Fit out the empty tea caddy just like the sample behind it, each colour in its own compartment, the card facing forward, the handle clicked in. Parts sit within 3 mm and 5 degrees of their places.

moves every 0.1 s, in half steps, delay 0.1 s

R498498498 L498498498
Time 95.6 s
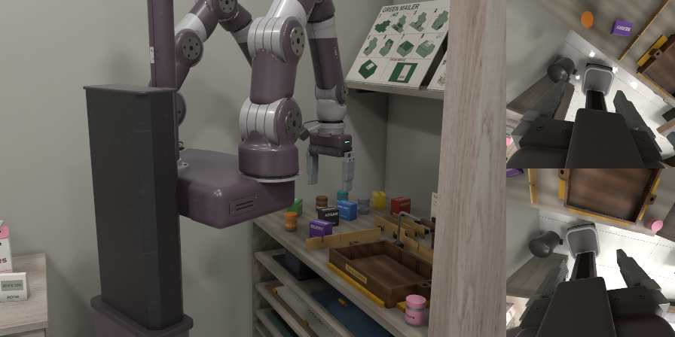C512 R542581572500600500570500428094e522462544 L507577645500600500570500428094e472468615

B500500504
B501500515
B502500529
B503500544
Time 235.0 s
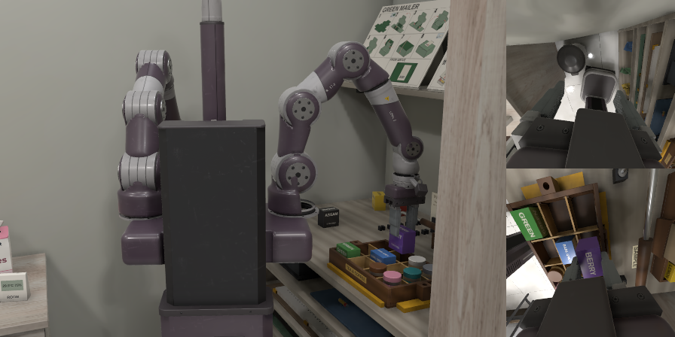C512 R594619588500600500594500534039e554505584 L432615671500600499600500501094e428509623

R496560500
R498550500
R498530498
R498514498500500500507
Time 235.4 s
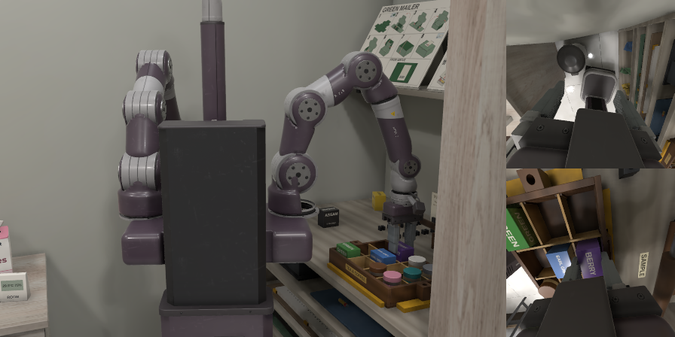C512 R594632589501600500594499534039e563512585 L432615671500600499600500501094e428509623

hold
hold
hold
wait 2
R498482498
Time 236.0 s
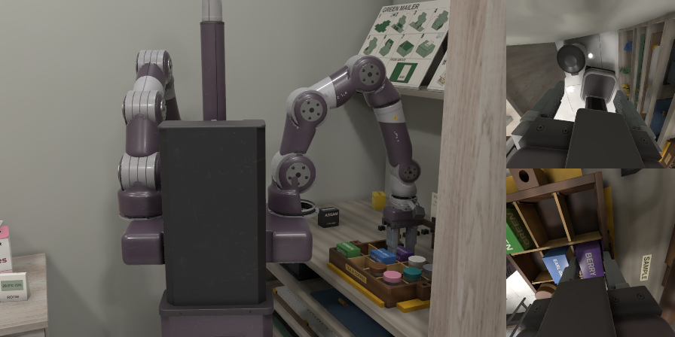C512 R594633589501600500594499534046e563512585 L432615671500600499600500501094e428509623

R496464500
R487450513
R475450532
R455466558
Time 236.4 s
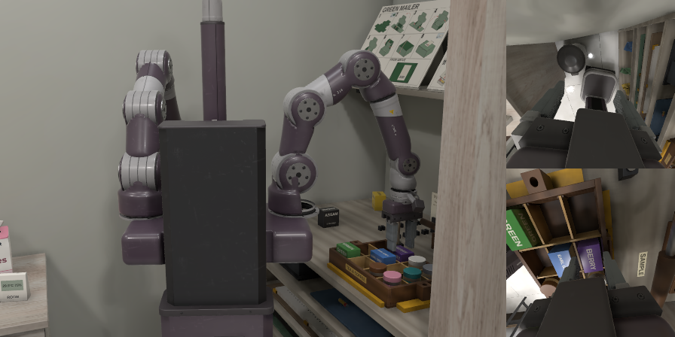C512 R592625590501600500594499534046e555507586 L432615671500600499600500501094e428509623

R439486582500500500521
R428500595
R426504597
R426506599
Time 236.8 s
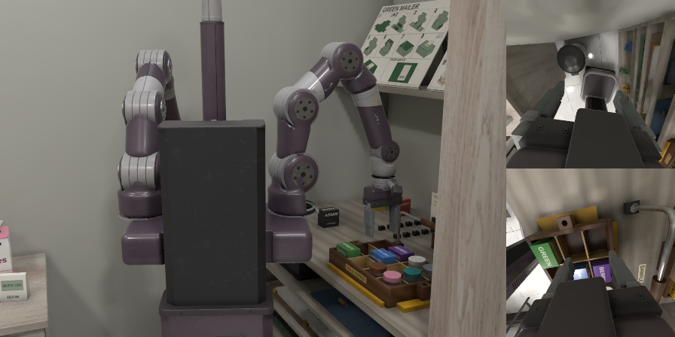C512 R580623608502600499594498534067e547505595 L432616671500600499600500501094e428509623

R424506597
R424506597
R426506599
R426506599
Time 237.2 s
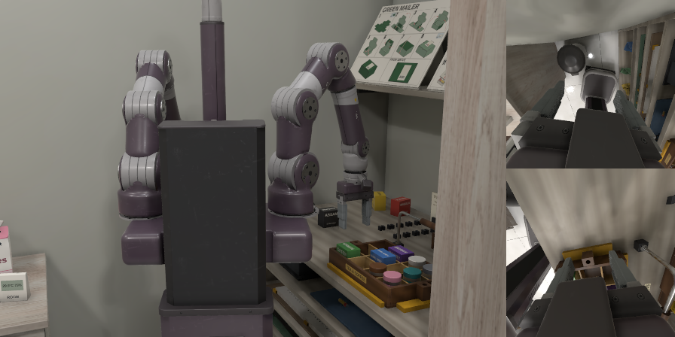C512 R567624626502600499594498534067e542505603 L432616671500600499600500501094e428509623

R424504599
R424504599
R424506601
R426506601
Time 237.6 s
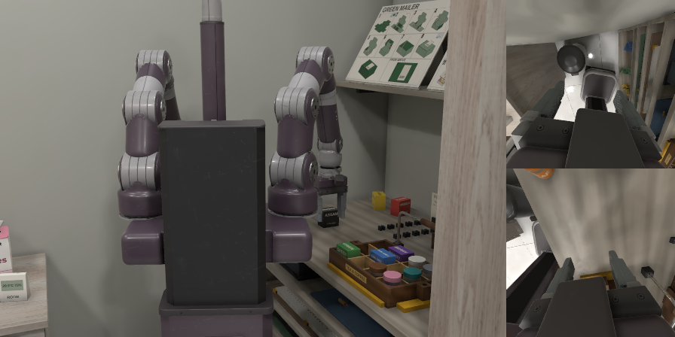C512 R552625646502600499594498534067e536508614 L432616671500600499600500501094e428509623

R426506599
R426504597
R430504592
R444504573
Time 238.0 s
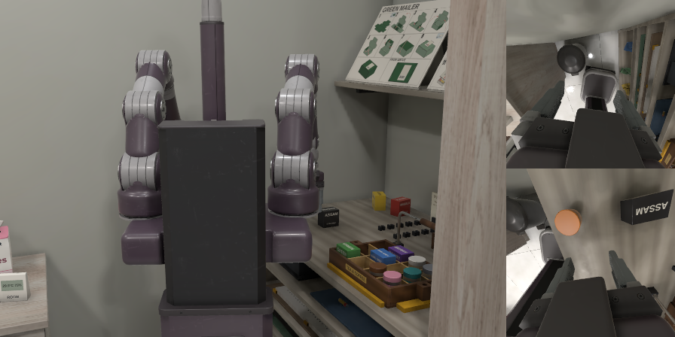C512 R537626667502600499594499534067e528513626 L431616671500600499600500501094e428509623

R462504549
R480500524
R493500507
hold
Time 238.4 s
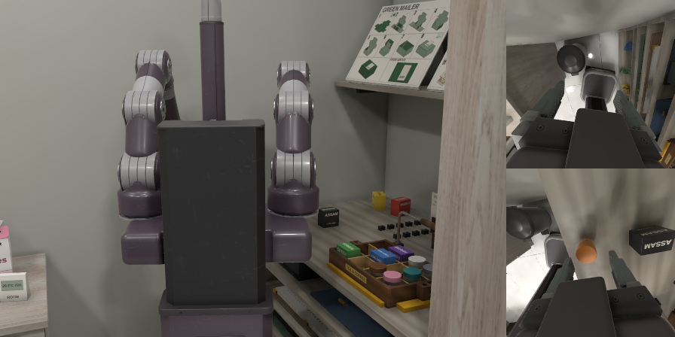C512 R528627678501600500594499534067e524517632 L431616671500600499600500501094e428509623

hold
hold
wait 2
R502498498
hold
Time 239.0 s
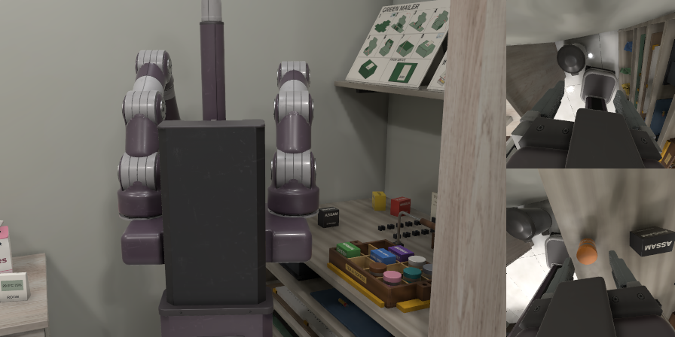C512 R528627679501600500594499534067e524517632 L431616671500600499600500501094e428509623

hold
hold
R496506498
R492516497
R488526497498500502500
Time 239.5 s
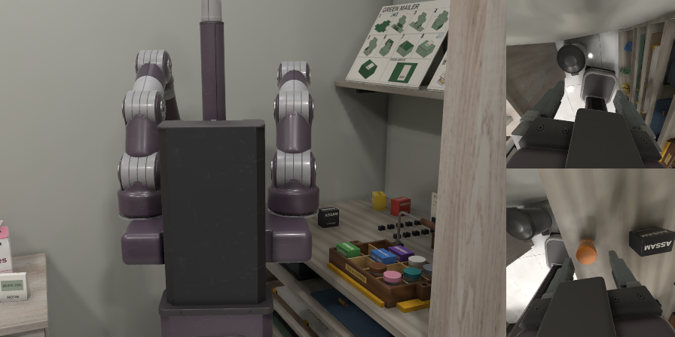C512 R528628679501600500594499534067e524518633 L431616671500600499600500501094e428509623

R490532499
R494526499
R498514498
R500504498
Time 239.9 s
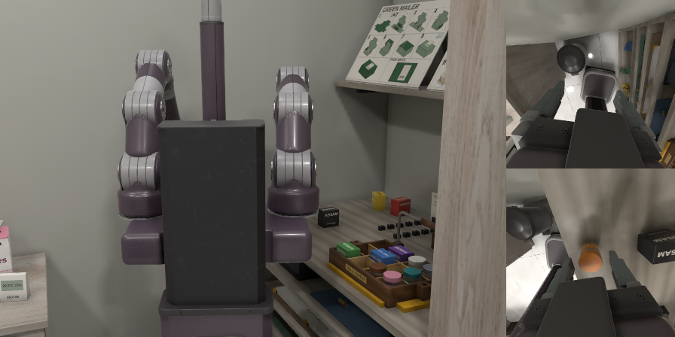C512 R526634678500600499594501534067e524521636 L431616671500600499600500501094e428509623

hold
hold
R498498498500500500472
hold
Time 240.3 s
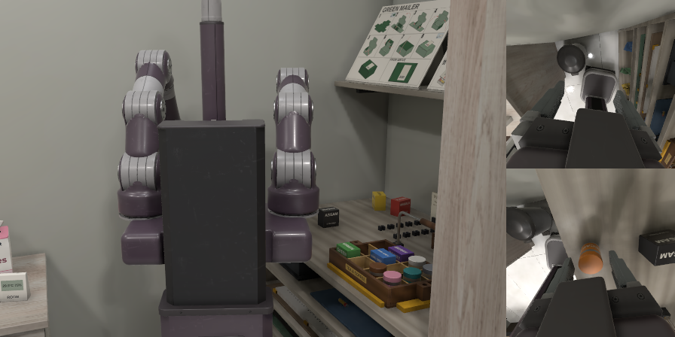C512 R526635678500600500594500534067e524522636 L431616671500600499600500501094e428509623

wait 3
R500498498500500500496
hold
hold
R500480498
R502460498
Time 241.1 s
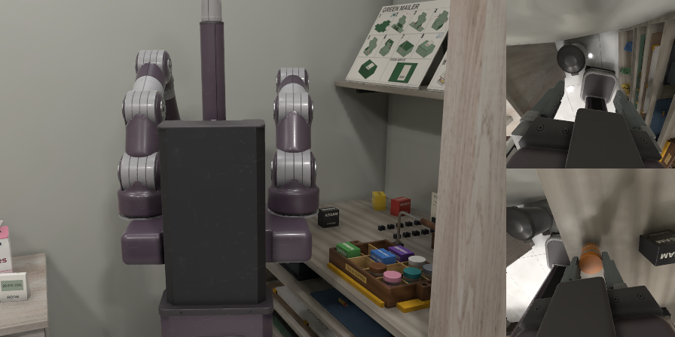C512 R526635678500600499594501534041e524522636 L431616671500600499600500501094e428509623

R505434490
R512422475
R529430445
R545448416
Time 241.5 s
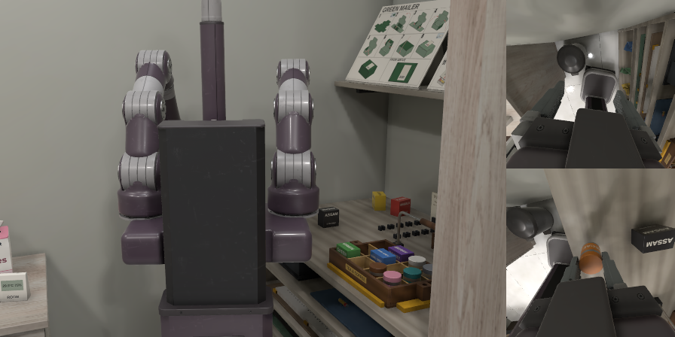C512 R528621675500600500594500534041e525511626 L431616671500600499600500501094e428509623

R555464397
R559470388
R560472386
R560472384
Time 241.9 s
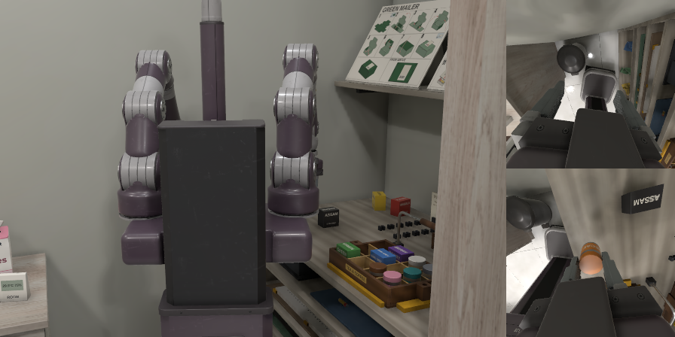C512 R538614658499600501594501534041e528504613 L431616671500600499600500501094e428509623

R560472384
R560474384e500470426 Le500502500
R560480384e496474436 Le500504500
R560488384498498498500
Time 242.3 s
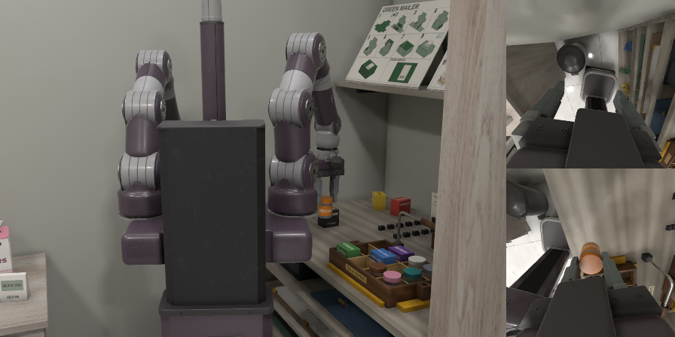C512 R551609634499600501594501534041e529498595 L431615671500600499600500501094e428509623

R560500384
R560510384498500498500
R560516386
R560518386498500498500
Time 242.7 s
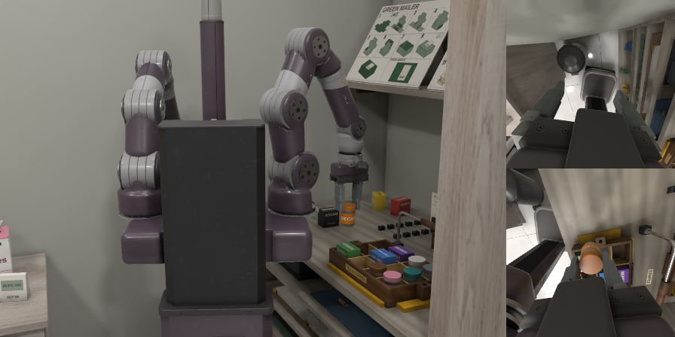C512 R563609611499600501594500535041e529496586 L431616671500600499600500501094e428509623

R560518384
R562518384
R560518386
R557516393498500498500
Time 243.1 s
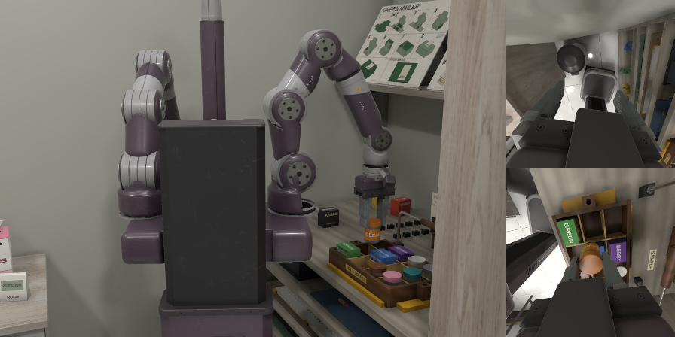C512 R576613588500600502594500534041e537498582 L431616671500600499600500501094e428509623

R545514412
R531510437
R515504469
R505500488
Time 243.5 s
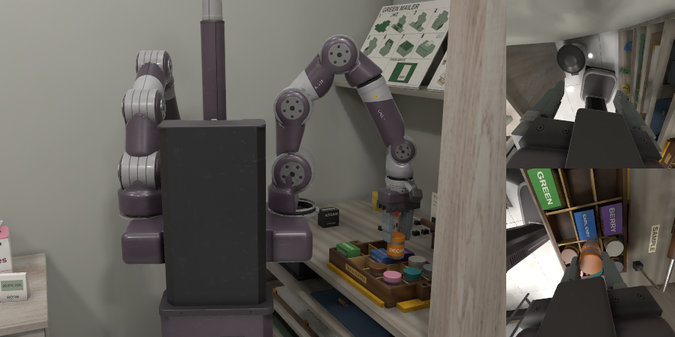C512 R586616570500600501594500534041e547501575 L432615671500600499600500501094e428509623

hold
hold
hold
hold
R498510500
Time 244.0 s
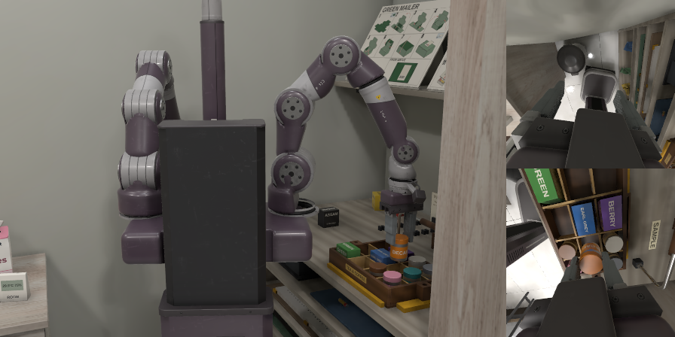C512 R587616568500600500594500534041e547501575 L432615671500600499600500501094e428509623

R498524500498502500500
R498544498
R500558498
R498560498
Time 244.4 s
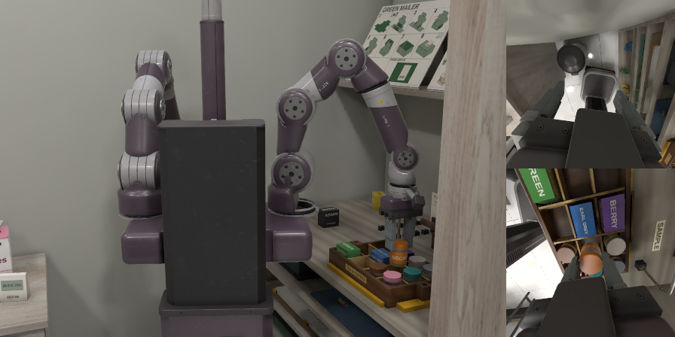C512 R586623568500600500594500534041e555506574 L431615671500600499600500501094e428509623

R498550498
R498530498
R498514500500500498510
R498504500500500498507
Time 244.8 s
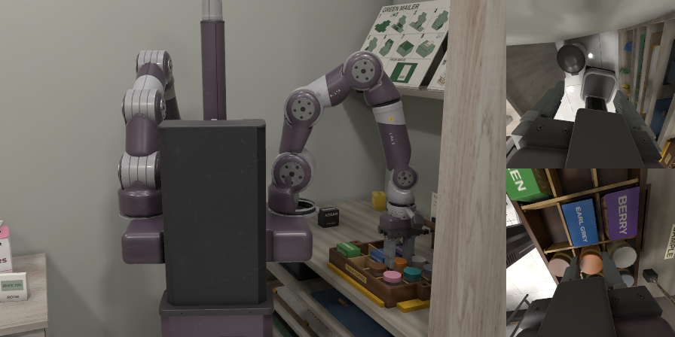C512 R586632568500600500594500534041e560510573 L432615671500600499600500501094e428509623

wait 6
R498498500
hold
hold
R498498498
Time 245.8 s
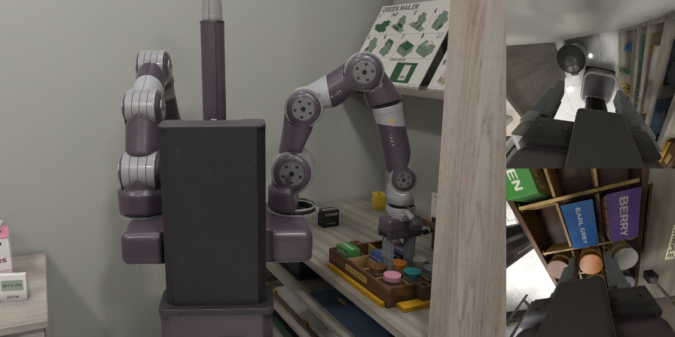C512 R586633568501600499594500534048e561510573 L432615671500600499600500501094e428509623

hold
R498494500
R498482500
R498466502
R495452516500506500500
R489448539500516500500
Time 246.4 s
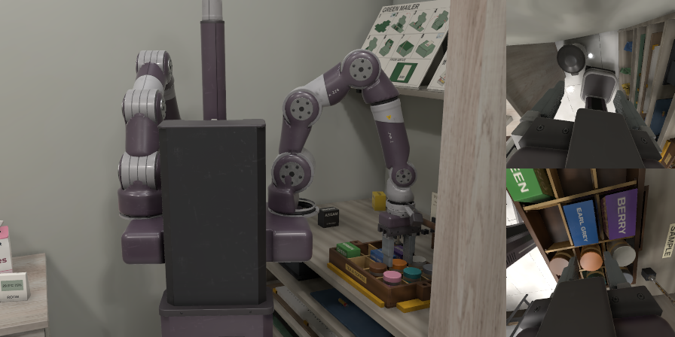C512 R586629568501600499594499534048e558508573 L432615671500600499600500501094e428509623

R482466570500528502500
R476486598500536502515
R476500615500542500500
R474504619502544500500
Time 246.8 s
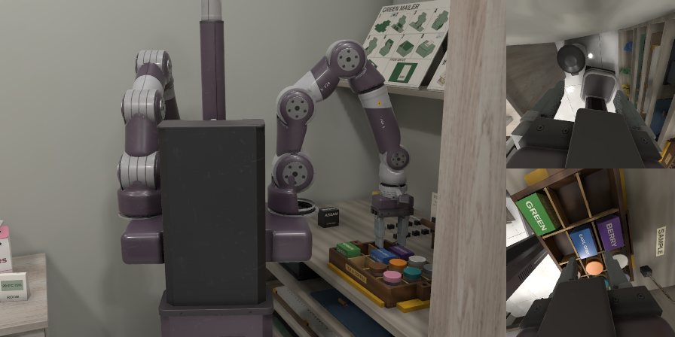C512 R583622582500600499599500517063e550503581 L431615671500600499600500501094e428509623

R472506619502544500500
R472506619502544500500
R474504619504546500500
R474504621504546500500
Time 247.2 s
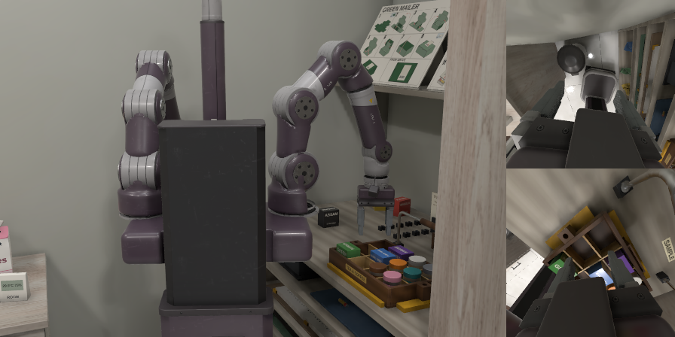C512 R578623606501600498599499485063e549504594 L432615671500600499600500501094e428509623

R474504621504544502500
R474506621504544502500
R472506621504544500500
R472504621502546500500
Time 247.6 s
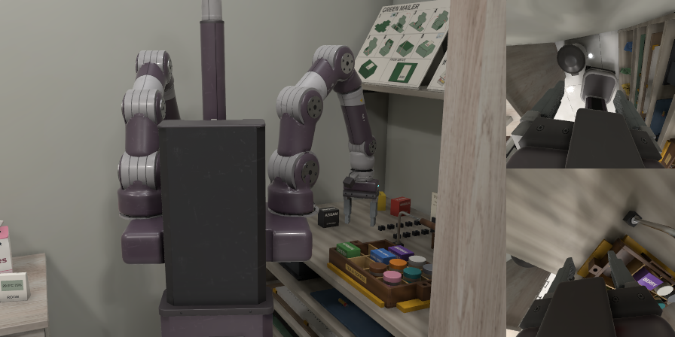C512 R573624635500600499587499451063e547508610 L432616671500600499600500501094e428509623

R472504621502546502500
R474504621504544502500
R474506621504544500500
R474506621504544500500
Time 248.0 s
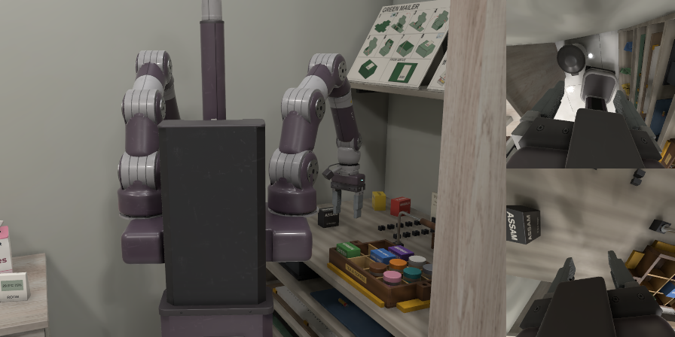C512 R568625657500600499570499429063e545513621 L432616671500600499600500501094e428509623

R474506619502544500500
R476504611502542500500
R480504588502532500500
R485502560504522500500
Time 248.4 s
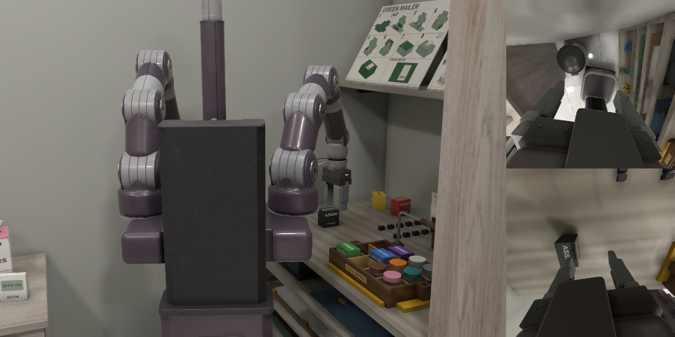C512 R562626683500600499543499410063e542524637 L432616671500600499600500501094e428509623

R492500529504512500500
hold
R500498500
hold
